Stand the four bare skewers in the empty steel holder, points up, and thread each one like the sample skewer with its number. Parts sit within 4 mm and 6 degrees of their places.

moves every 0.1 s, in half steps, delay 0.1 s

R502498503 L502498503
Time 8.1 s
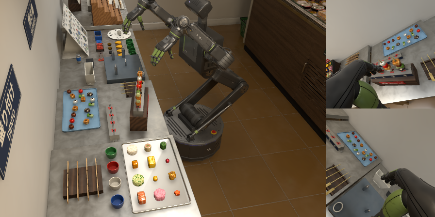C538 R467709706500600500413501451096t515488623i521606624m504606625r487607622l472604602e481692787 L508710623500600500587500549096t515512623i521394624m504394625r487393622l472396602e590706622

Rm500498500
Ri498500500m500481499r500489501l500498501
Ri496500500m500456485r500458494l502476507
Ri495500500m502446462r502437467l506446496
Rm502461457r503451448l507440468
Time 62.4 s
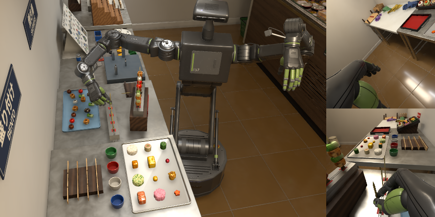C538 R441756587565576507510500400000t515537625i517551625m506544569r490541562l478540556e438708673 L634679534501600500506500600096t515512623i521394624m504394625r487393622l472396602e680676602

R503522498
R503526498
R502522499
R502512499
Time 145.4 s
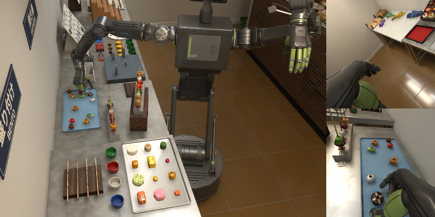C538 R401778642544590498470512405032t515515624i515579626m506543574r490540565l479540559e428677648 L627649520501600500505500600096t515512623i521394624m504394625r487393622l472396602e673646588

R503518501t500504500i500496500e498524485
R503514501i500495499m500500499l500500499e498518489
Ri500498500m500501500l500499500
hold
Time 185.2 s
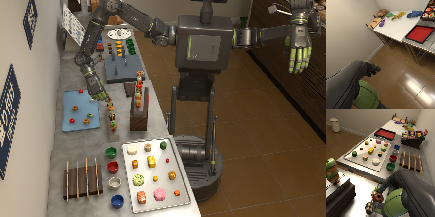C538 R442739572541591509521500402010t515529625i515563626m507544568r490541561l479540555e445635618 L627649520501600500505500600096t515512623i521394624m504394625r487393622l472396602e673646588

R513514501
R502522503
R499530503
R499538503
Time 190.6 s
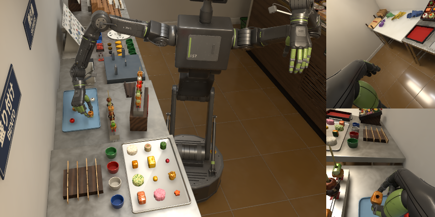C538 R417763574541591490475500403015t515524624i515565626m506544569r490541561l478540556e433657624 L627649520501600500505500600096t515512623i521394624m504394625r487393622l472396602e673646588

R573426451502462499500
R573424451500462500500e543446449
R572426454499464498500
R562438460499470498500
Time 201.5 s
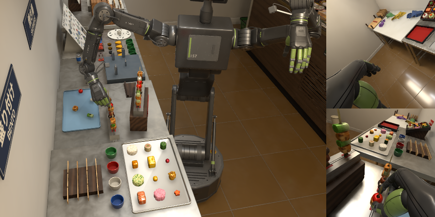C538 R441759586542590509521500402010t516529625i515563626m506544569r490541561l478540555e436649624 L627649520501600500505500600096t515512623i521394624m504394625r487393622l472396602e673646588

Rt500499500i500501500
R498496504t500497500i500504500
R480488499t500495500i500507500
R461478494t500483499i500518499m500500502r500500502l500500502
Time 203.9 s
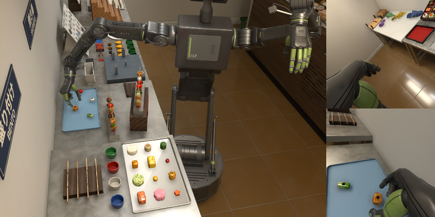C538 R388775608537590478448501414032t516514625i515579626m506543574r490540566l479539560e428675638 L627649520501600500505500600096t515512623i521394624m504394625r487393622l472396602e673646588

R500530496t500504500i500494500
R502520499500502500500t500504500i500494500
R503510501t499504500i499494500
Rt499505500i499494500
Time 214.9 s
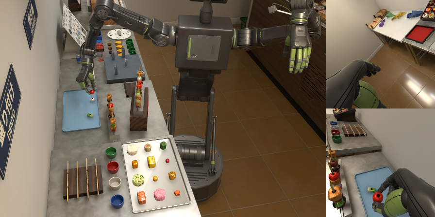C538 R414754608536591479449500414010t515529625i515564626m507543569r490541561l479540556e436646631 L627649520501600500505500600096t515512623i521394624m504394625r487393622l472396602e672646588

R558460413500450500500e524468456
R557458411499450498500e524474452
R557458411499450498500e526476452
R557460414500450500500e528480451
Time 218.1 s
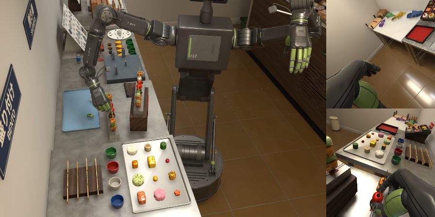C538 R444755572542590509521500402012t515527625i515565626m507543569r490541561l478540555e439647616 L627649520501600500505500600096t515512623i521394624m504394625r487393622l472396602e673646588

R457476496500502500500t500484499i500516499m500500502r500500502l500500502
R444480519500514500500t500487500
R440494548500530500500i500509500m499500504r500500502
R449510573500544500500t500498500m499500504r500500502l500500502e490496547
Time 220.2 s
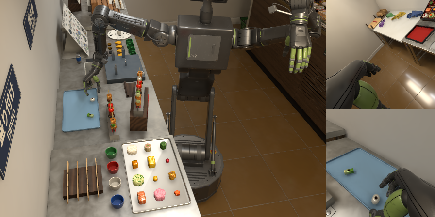C538 R410772630520590463412500453034t515513624i515581626m506543574r490541566l479539559e431660641 L627649520501600500505500600096t515512623i521394624m504394625r487393622l472396602e673646588

R492526491t500505500i500495500
R489534490t500504500i500494500
R493534493500498500500t500504500i500494500
R498530497t500504500i500494500
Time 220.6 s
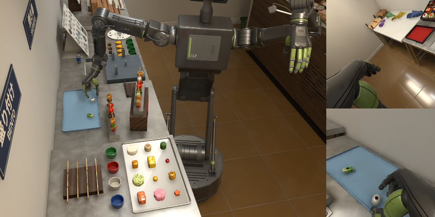C538 R408777629521590463412501453026t515518624i516574626m506543574r490541566l479539559e430664641 L627649520501600500505500600096t515512623i521394624m504394625r487393622l472396602e673646588

R500520500t500504500i500494500
R503510501t500504500i500494500
Rt500504500i500493500
Rt500504500i500493500
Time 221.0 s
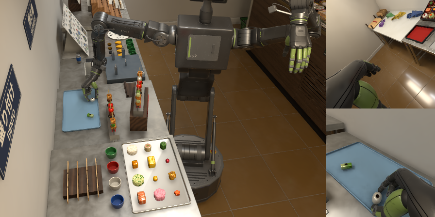C538 R408782629521591463412501452017t515523624i516567626m506543574r490541566l479539559e429669642 L627649520501600500505500600096t515512623i521394624m504394625r487393622l472396602e673646588

Rt500501500i500497499
R501496502t500505499i500494498m500500498r500500499l500500499
Ri500495498m500500497r500500497l500500498
R501496502t500507499i501494499l500500497
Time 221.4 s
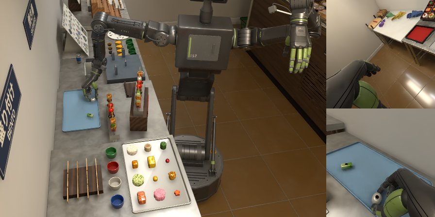C538 R408782628521591463412501452015t515524625i515563626m506543574r490541565l479539559e429669642 L627649520501600500505500600096t515512623i521394624m504394625r487393622l472396602e673646588

R503494501t500506499i501494499m500500497r500500497
R503492501
R503488501m500500498l500501499
R502470499
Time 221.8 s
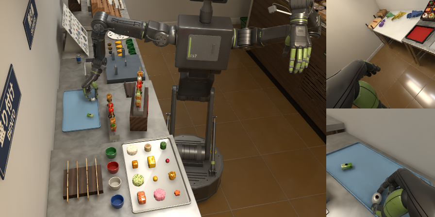C538 R408781629521591463412501452014t515524625i516563626m506544570r491541562l479539556e429668642 L627649520501600500505500600096t515512623i521394624m504394625r487393622l472396602e673646588

R504450495501494502500
R515436479500480500500
R527432461500464500500
R535438447500454500500
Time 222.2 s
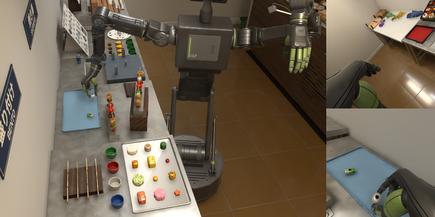C538 R409772627523591465416501446014t515524625i516563626m506544569r491541561l479540556e431660640 L627649520501600500505500600096t515512623i521394624m504394625r487393622l472396602e673646588

R537444439500448500500
R537448436500446500500
R540448436499446498500e519460471
R541448438499446498500e521462465
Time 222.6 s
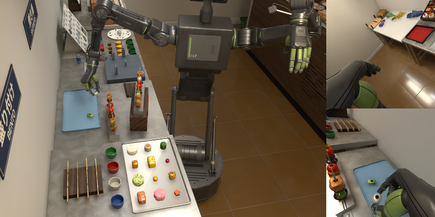C538 R417760614534591475440500420014t515524625i516563626m506544569r491541561l479540556e435648637 L627649520501600500505500600096t515512623i521394624m504394625r487393622l472396602e673646588

R540448436500446500500e522464464
R540446436500446500500e524466463
R540446436499446498500e524470459
R540448436499448498500
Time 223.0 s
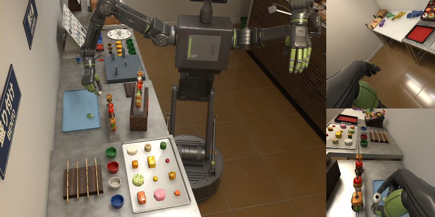C538 R425750601541591491477501403014t515524625i516563626m506544569r491541561l479540556e440640629 L627649520501600500505500600096t515512623i521394624m504394625r487393622l472396602e672646588

R541450438500450500500
R534456450500456500500
R527466464499466498500
R516480480499482498500
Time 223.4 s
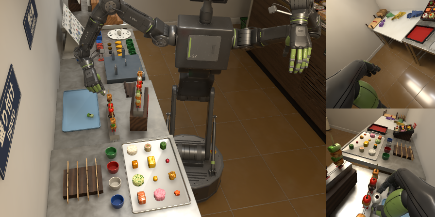C538 R433740588541591506513501401014t515524625i516563626m506544569r491541561l479540556e445635621 L627649520501600500505500600096t515512623i521394624m504394625r487393622l472396602e673646588

hold
hold
hold
hold
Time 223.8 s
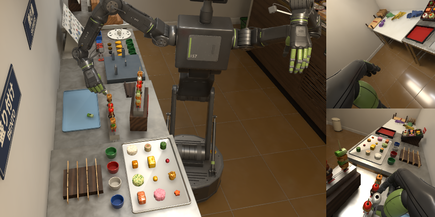C538 R435737586541591510521501402014t515524625i516563626m506544569r491541561l479540556e446634619 L627649520501600500505500600096t515512623i521394624m504394625r487393622l472396602e673646588

hold
R522504500
R539510501498498501500
R533512503
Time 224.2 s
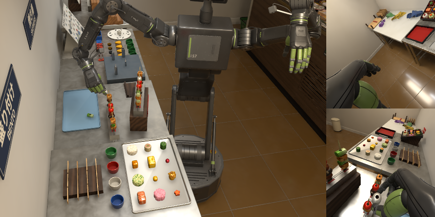C538 R438738586542590509521500402014t515524625i516563626m506544569r491541561l479540556e447633619 L627649520501600500505500600096t515512623i521394624m504394625r487393622l472396602e673646588

R512514504500498500500
R501522502
R498530501e484524494
R501540502e480530494
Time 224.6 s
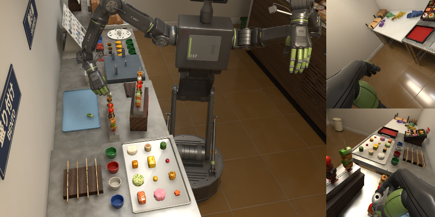C538 R440742586541591510523500403014t515524625i516563626m506544569r491541561l479540556e445635619 L627649520500600500505500600096t515512623i521394624m504394625r487393622l472396602e673646588

R502546503
R501542502
R501532502
R502516503
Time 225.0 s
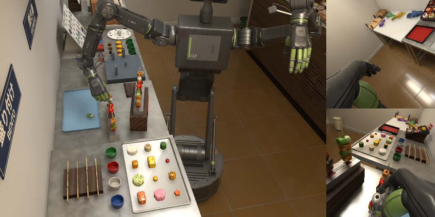C538 R440751586541590510523500403014t515524625i516563626m506544569r491541561l479540556e440642619 L627649520501600500505500600096t515512623i521394624m504394625r487393622l472396602e673646588

hold
hold
R503496501
Rt500505499i500496499m500500499
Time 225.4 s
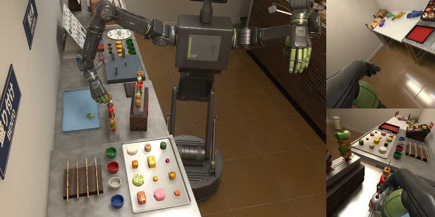C538 R440754586541591510523500403014t515524625i516563626m506544569r491541561l479540556e439644619 L627649520501600500505500600096t515512623i521394624m504394625r487393622l472396602e673646588

R501498502t500502500i500499500m500500499
R501500502t500499500i500501500m500500501
R501498502t500497500i500503500m500500501
R498494501t500495500i500505500
R482484497t500488499i500515499m500500502r500500502l500500502
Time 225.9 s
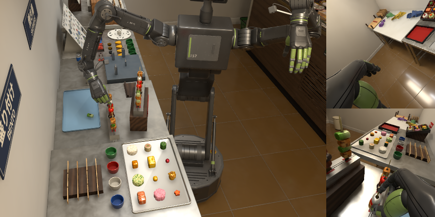C538 R440754586541591510523500403017t515523625i515565626m506544569r491541561l479540556e439644619 L627649520501600500505500600096t515512623i521394624m504394625r487393622l472396602e673646588

R461478494500502500500t500493499i500512499l500499502
R441490500500512500500t500498500m500499503l500499503
R431508511500522500500i499501500m500500503r500500502l500500502
R432536524500536500500
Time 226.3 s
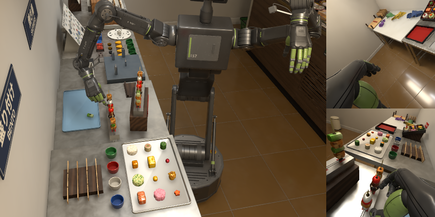C538 R432751585542591508519500402031t515514624i515578625m506543572r491541563l478539558e439645619 L627649520500600500505500600096t515512623i521394624m504394625r487393622l472396602e673646588

R439558534498546501500t500501500i500499500r500500502l501500501e470552531
R443570541498550501500
R446568542500548500500
R458556534501540502500
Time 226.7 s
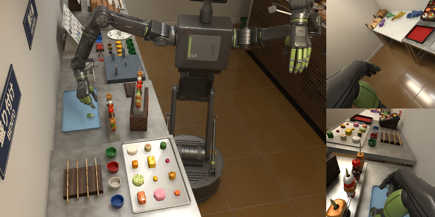C538 R418762591542590495489500401030t515516625i515577625m506544574r491541566l479539560e433655626 L627649520501600500505500600096t515512623i521394624m504394625r487393622l472396602e673646588

R468540525499530503500
R484520512499516503500
R496506505
hold
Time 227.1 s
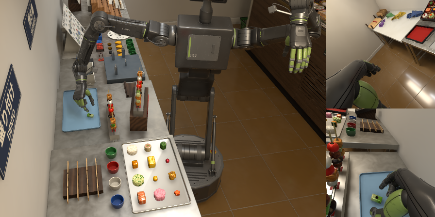C538 R411772596540591486467500406029t515516624i515577625m506544574r491541566l479539560e430663631 L627649520501600500505500600096t515512623i521394624m504394625r487393622l472396602e673646588

hold
R501510494t500505500i500495500
R501524487
R501534487t500505500i500495500
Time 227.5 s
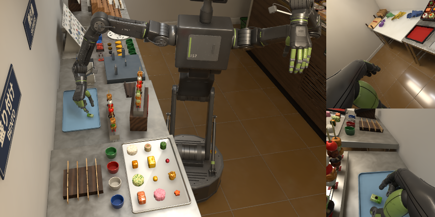C538 R411774595540591486467500406026t515518625i515574625m506544574r491541566l479539560e430664631 L627649520501600500505500600096t515512623i521394624m504394625r487393622l472396602e673646588

R499536491t500504500i500495500
R501530497t500504500i500495500
R503522501500500500500t500504500i500495500
Rt500505500i500495500
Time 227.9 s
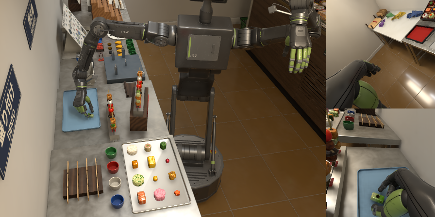C538 R411781593540591486467500406018t515524625i515569625m506544574r491541566l479539560e428672634 L627649520501600500505500600096t515512623i521394624m504394625r487393622l472396602e673646588

Rt500505500i500495500
Rt500505500i500495500
R501498502t500505500i500495500
R501498502t500505500i500495500
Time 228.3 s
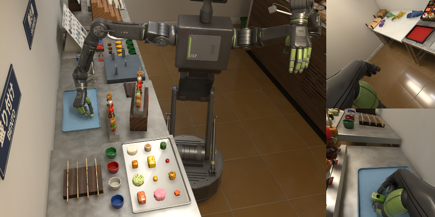C538 R411782593540591486467500406009t515529625i516563626m506544574r491541566l479539560e428673635 L627649520501600500505500600096t515512623i521394624m504394625r487393622l472396602e673646588

Rt500501500i500498500
R503494501t500504498i501495498m500500499r499500499l500500499
R503494501m500500497r499500497l500500498
R501492502t500507499i501494499l500500497
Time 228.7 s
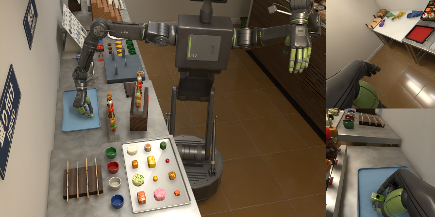C538 R411782593540591486467500406007t515530624i516561625m506544573r490541565l479539559e428673635 L627649520501600500505500600096t515512623i521394624m504394625r487393622l472396602e673646588

R502488503t500507499i500495499m500500497r500500497
R502470503500506500500m500500497r500501498l500501498
R503456505500514500500r500501498l500501498
R504458510498532501500
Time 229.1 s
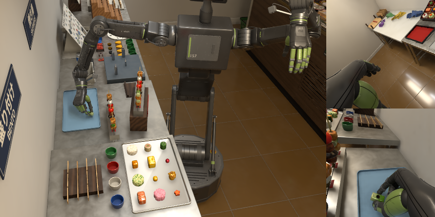C538 R411778593540591485464500407006t515531625i515561626m506544569r490541562l478540556e428670634 L627649520501600500505500600096t515512623i521394624m504394625r487393622l472396602e673646588

R505472516498548501500
R506486520500556500500e508466502
R504494521500556500500e507476500
R504498521500556500500
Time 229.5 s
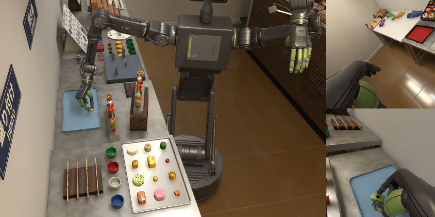C538 R411773596532591472434500425006t515531625i515561626m506544569r490541561l478540555e431660633 L627649520501600500505500600096t515512623i521394624m504394625r487393622l472396602e673646588

R505498518499558498500
R506502517497558499500
R506508517498556501500
R504522514500550500500
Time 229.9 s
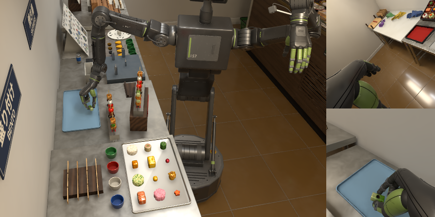C538 R412774599518590461409500458006t515531625i515561626m506544569r490541561l478540555e431658634 L627649520501600500505500600096t515512623i521394624m504394625r487393622l472396602e672646588

R503534512500540500500
R503534508500522500500
R502526506501508502500
R499514503
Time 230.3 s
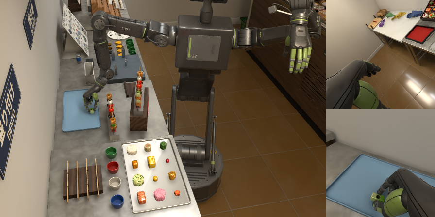C538 R412781601509591458402500480006t515531625i515561626m506544569r490541561l478540555e430664635 L627649520501600500505500600096t515512623i521394624m504394625r487393622l472396602e673646588

R501504502500500500500
hold
hold
Rt501504499i501496499
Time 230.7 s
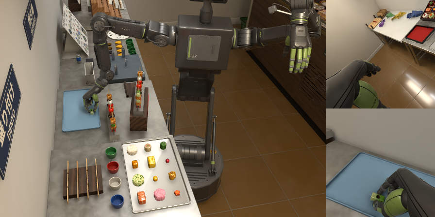C538 R412782601508591459402500480006t515531625i515561626m506544569r490541561l478540555e429666635 L627649520501600500505500600096t515512623i521394624m504394625r487393622l472396602e673646588

R501498502t500501500i500499500
Rt500499500i500501500
R501492502t500497500i500503500
R501472502500498500500t500495500i499505500
R500452500500492500500t500485499i499517499m500500502r500500502l500500502
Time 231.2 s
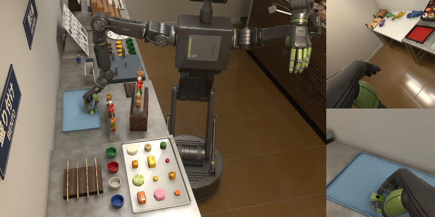C538 R412781601508591459402500480010t515529625i516563626m506544569r490541561l478540555e429666635 L627649520501600500505500600096t515512623i521394624m504394625r487393622l472396602e673646588

R500458500500472500500t500482499i499520499m500499503r500499503
R498474501500454500500t500486500m500499504r500499503
R496486505500444500500i500506500m500500503r500499503l500500502
R496490505500444500500t500498500r500500502e500498500
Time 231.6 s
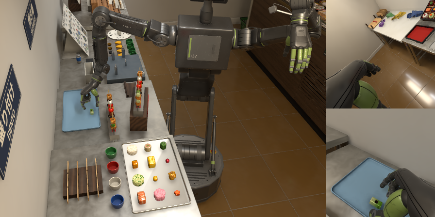C538 R411774601518591462409500458037t515511624i514583625m506543572r490540564l478540557e431658634 L627649520501600500505500600096t515512623i521394624m504394625r487393622l472396602e673646588

R498494504500444500500m500501501r500500502e497508492
R498494501500442500500m500500501l501499501
R499494503502442499500
R501494502502442499500
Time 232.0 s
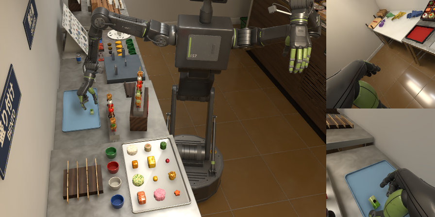C538 R411773601532591472435500424038t515510624i515583625m506544574r490540566l478540559e431659633 L627649520501600500505500600096t515512623i521394624m504394625r487393622l472396602e673646588

R501494502500442500500
R499496503500444500500
R498496501500444500500
R500496500500444500500
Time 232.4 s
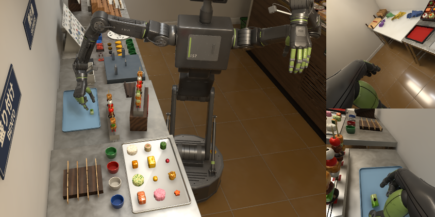C538 R410772602540591488471500404038t515510624i515583625m506543574r490540566l479539559e430664633 L627649520501600500505500600096t515512623i521394624m504394625r487393622l472396602e673646588

R501494502500448500500
R501496502500454500500
R501496502500460500500
R501496502500468500500
